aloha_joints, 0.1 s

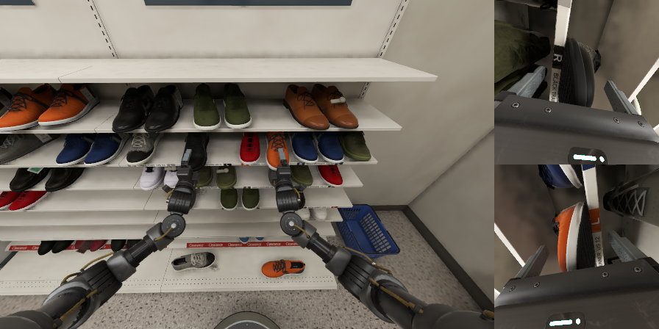R joints 27 13 -50 90 44 -20 -75, 698 -143 1045, 99 2 10, 10 0 -99, 110. L joints 25 26 -48 95 41 -21 -66, 693 245 1044, 99 1 10, -10 0 99, 110. Torso joints 827. Base. Head 0 42. Camera 134 0 1530, 74 0 -67, 0 -100 0
[0.434, 0.447, -0.829, 1.651, 0.709, -0.365, -1.160, 1.00, 0.469, 0.224, -0.877, 1.567, 0.773, -0.352, -1.317, 1.00, 0.827, 0.000, 0.000, 0.000, -0.001, 0.733]

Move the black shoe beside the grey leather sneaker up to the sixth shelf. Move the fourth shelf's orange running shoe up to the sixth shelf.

[0.449, 0.444, -0.825, 1.637, 0.690, -0.381, -1.149, 1.00, 0.482, 0.220, -0.872, 1.547, 0.759, -0.359, -1.305, 1.00, 0.827, 0.000, 0.000, 0.000, 0.000, 0.733]
